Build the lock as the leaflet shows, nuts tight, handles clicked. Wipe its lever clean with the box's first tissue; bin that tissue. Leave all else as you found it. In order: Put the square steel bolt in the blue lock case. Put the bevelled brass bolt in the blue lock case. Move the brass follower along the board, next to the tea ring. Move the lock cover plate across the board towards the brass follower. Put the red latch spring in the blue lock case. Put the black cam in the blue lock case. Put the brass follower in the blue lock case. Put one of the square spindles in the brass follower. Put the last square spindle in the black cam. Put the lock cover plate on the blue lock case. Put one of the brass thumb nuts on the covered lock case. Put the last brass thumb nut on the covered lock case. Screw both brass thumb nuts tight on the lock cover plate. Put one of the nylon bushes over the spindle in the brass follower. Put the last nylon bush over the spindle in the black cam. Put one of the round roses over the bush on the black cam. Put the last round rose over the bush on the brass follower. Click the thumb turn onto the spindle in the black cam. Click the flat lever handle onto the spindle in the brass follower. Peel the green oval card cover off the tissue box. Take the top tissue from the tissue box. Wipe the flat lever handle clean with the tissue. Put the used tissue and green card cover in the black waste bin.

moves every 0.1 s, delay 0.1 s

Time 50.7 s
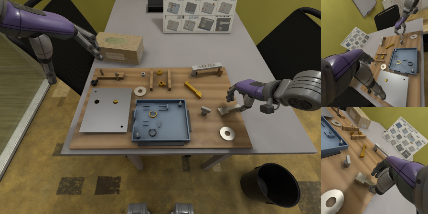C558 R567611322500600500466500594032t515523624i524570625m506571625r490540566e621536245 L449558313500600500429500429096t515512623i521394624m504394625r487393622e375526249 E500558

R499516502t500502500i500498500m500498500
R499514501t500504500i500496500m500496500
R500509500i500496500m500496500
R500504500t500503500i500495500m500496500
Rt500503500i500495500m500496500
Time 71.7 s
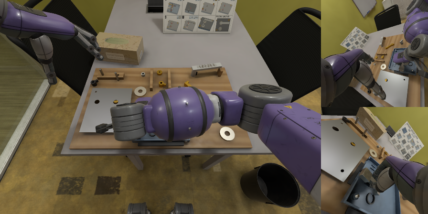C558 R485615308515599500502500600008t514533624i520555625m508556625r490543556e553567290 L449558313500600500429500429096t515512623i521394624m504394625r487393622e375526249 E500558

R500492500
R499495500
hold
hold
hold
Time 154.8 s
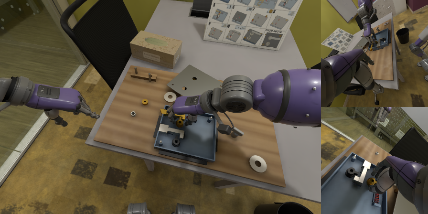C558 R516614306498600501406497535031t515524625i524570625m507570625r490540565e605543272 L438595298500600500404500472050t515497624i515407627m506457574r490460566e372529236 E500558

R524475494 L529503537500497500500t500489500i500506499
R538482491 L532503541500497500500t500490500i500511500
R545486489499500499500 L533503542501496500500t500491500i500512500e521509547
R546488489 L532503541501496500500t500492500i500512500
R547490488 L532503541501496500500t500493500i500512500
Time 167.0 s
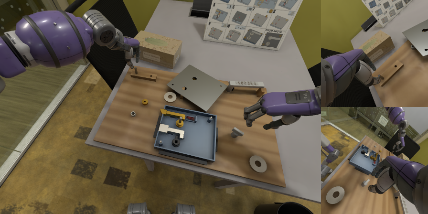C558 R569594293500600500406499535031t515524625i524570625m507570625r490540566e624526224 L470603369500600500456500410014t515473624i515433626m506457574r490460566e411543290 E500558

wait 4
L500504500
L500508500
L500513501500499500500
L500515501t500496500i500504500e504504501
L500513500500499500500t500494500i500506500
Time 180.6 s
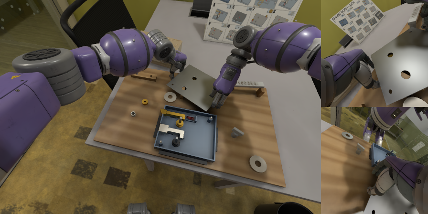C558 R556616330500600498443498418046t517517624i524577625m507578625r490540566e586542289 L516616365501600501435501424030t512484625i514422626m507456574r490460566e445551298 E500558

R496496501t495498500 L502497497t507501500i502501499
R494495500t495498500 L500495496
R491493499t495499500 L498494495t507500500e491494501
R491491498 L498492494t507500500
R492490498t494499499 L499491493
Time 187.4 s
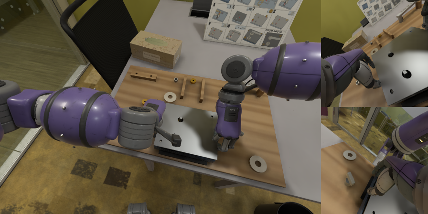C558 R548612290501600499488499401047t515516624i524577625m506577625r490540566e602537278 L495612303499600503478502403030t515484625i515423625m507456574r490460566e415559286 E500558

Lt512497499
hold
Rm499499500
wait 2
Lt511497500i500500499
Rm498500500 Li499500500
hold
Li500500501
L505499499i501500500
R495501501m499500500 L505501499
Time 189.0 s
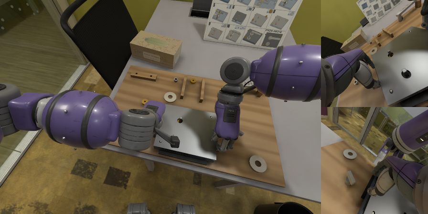C558 R547614291500600499488499401047t515516624i524577625m506578625r490540566e601538278 L495615303500600503477503403029t515484625i515423625m507456574r490460566e414561285 E500558

hold
R496508501 L505499500
hold
Rm499499502 Lt510497499
hold
Rt492501500
hold
Li502500500
hold
Lt510498500
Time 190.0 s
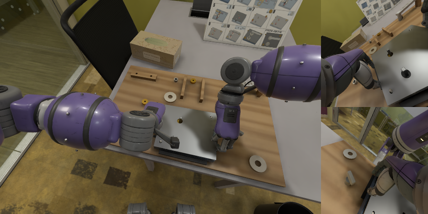C558 R548614291500600500488500401047t515516624i524577625m507577625r490540566e602538278 L495616303500600503478503403029t515483624i515422625m507456574r490460566e414561284 E500558

Rm498499502
R498509500 L503499500
R500509500 L500499500
R502509499m499500502 L499498501
R504509499t493502499 L498498502i500501500
R505508499t494502499 L497498502t506498500i499501500
R504506498499500499500t497501500m501500500 L497497502t503498500
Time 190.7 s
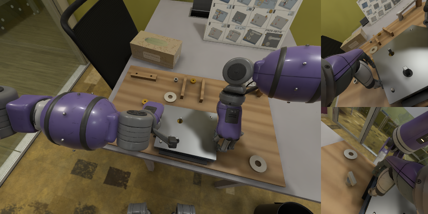C558 R549614290499600500488500401046t511516624i524577625m505577627r490540566e603538277 L494616303501600503477503403029t520483624i517422625m507456574r490460566e413561284 E500558

R502500498t500501500m501500498 L498493501t501499500i499500500
R501492499t503501501 L499487501t499500500e500491505
R500479500t505501501 L500478500t495501500e501487507
R500471500t506499501 L500471500t494502500e501486507
R500475499 L500475500t495502500e501489506
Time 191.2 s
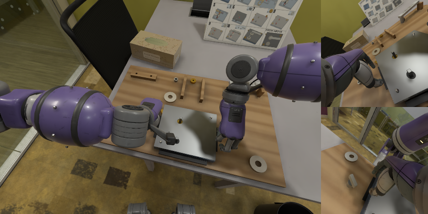C558 R550610290500600500488500401045t510517624i524577625m506577625r490540566e604536276 L493609303501600503478503403028t520482624i515423625m507456574r490460566e411557285 E500558

R500483500 L500483500e501491505
R500492500 L500492500e501496502
L500497501
L500500500
R500500500
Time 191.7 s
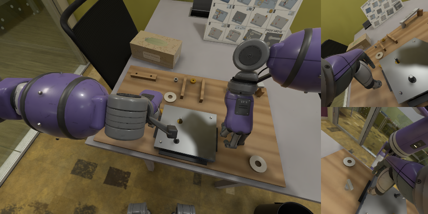C558 R550602290500600500488500401046t515516625i524577625m506577625r490540566e605533275 L493601304501600503478503403029t515484624i515423625m507456574r490460566e411553287 E500558

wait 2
B499500495
B496500482
B491500464
B488500449
B486499443
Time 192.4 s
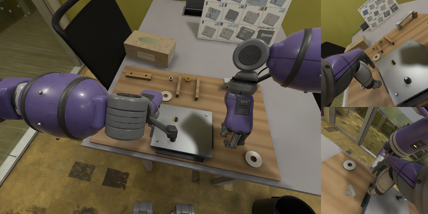C558 R550602290500600499488499401046t515516625i524577625m506577625r490540566e605533275 L493602303501600503477503403029t515484624i515423625m507456574r490460566e412553286 E500558

B487499447
B490500456
B494500471
hold
hold
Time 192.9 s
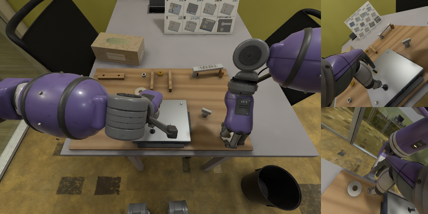C558 R550602290500600500488500401046t515516625i524577625m506577625r490540566e605533275 L493601304501600503478503403029t515484624i515423625m507456574r490460566e412554287 E500558

hold
hold
hold
R499494501500501500500 L499495500
R497490505500505500500t500501499 L495490501500502500500
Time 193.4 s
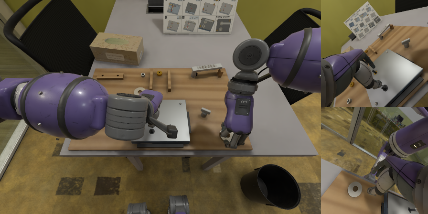C558 R550602290500600499488499401046t515516625i524577625m506577625r490540566e605533275 L493601304501600503478503403029t515484624i515423625m507456574r490460566e412554287 E500558

R490493516500515500500i500499500m500499500 L482489502500508500500
R482498527500525500500t500501500 L467491504499514501500
R476502536500533500500 L456494505499518501500
R473504541501539500500e490502510 L451495506499521500500e444467450
R471504545501542500500e489501511 L448495506498523500500
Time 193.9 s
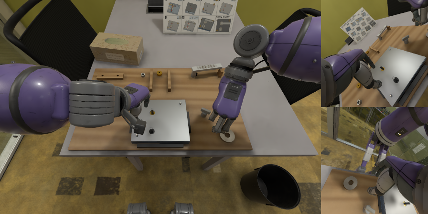C558 R543599300500600499454499411044t515517624i524577625m506576625r490540566e603533278 L480597305500600502460502408029t515484624i515423625m507456574r490460566e394545276 E500558

R471504544501541500500e490503509 L451495506498521500500
R471505545501542500500e490505508 L455495506499519500500
R471505545501543500500e490503508 L461496505500517500500
R471504545501543500500e488499510 L471497504500513500500
R471504545501542500500e485494513 L483498502500508500500
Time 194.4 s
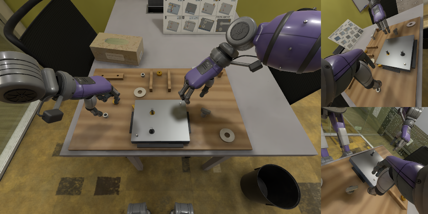C558 R526602325501600499404500472044t515517625i524577625m506576625r490540566e596535284 L454594308500600500428500430029t515484624i515423625m507456574r490460566e376531250 E500558

R471505545502543500500e481491515 L493499501
R471504545502542501500e475487518
R473503542502539501500
R474504538501537500500 L500501500
R475503537501535500500e462491518
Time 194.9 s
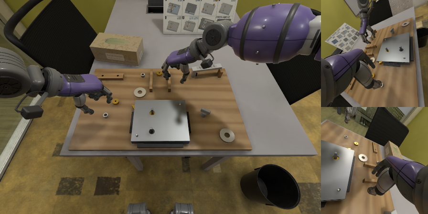C558 R511605350500600499413501549044t515518625i524577625m506576625r490540566e583529293 L450594309500600500424500435029t515484624i515423625m507456574r490460566e375530247 E500558

R475503538501535500500e458500516
R476506537501534500500e455506514
R481509530502528499500
R487514520502520499500
R494514510
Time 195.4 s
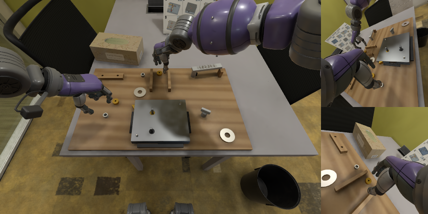C558 R498607368500600499458501591044t515518625i524577625m506576625r490540566e560529301 L450594309500600500424500435029t515484624i515423625m507456574r490460566e375530247 E500558

R498512503501503500500
R500505501
R500502500
hold
hold
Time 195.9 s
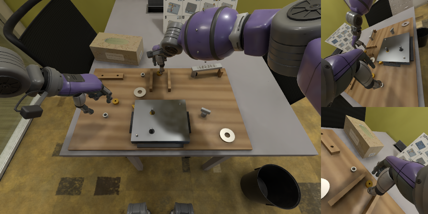C558 R496612371500600500466500594044t515518625i524577625m506576625r490540566e556533302 L450594309500600500424500435029t515484624i515423625m507456574r490460566e375530247 E500558

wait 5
R500503500
R501507499
R501513499
R501516500t500503500i500497500m500498500
R500514500t500505500i500495500m500495500
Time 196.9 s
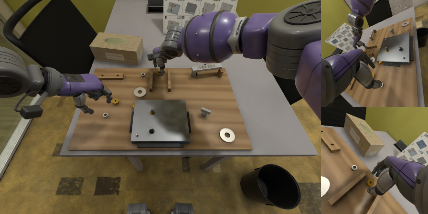C558 R496615371500600500466500594044t515518625i524577625m506576625r490540566e555535301 L450594309500600500424500435029t515484624i515423625m507456574r490460566e375530247 E500558

R500508500t500505500i500495500
R500504499t500505500i500495500m500495500
Rt500505500i500495500m500495500
Rt500505500i500495500m500495500
Rt500505500i500495500m500495500
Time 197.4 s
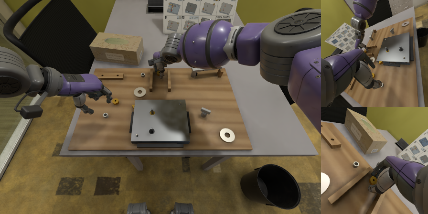C558 R496619371500600500466500594030t515524625i524569625m506569625r490540566e554538301 L450594309500600500424500435029t515484624i515423625m507456574r490460566e375530247 E500558

Rt500505500i500495500m500495500
Rt500505500i500495500m500495500
Rt500500499i499500500m500495500
Rt500506498i499498499m500499499
Rt501515496i499494498m500496498r500500498
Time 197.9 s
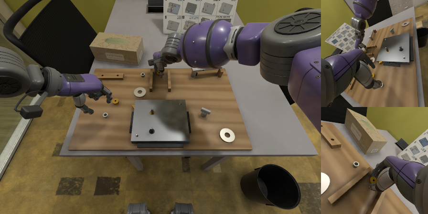C558 R496619371500600500466500594021t515528625i524564626m506563626r490540566e554538301 L450594309500600500424500435029t515484624i515423625m507456574r490460566e375530247 E500558

Rt502521493i499491497m500493496r500500497
Rt502519494i499490497r500500497
R499494500m500491496r500500497
R500486500t502518494r500500497
R503475495500498500500t502519494i498489497r500500497e512479501
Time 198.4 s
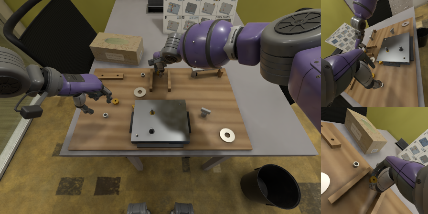C558 R496618371500600500466500594018t515531624i524564625m506563625r490540562e555538301 L450594309500600500424500435029t515484624i515423625m507456574r490460566e375530247 E500558

R506470487500496499500r500501497
R513478472499492500500t502520493m499490496r500501497
R519490457499489500500
R523496450500487500500r500501498e547486485
R522498449499486500500e543490483
